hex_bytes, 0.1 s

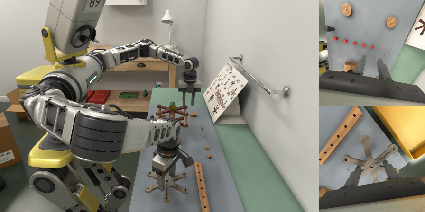R 26 542 522, 0 100 0, -54 0 -84, 62. L 151 468 983, -1 100 0, 100 1 -3, 33. Base. Camera 1386, 0 44 90, 100 0 0

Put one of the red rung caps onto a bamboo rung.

8008008008008008007998047FE912800800800B38800800800
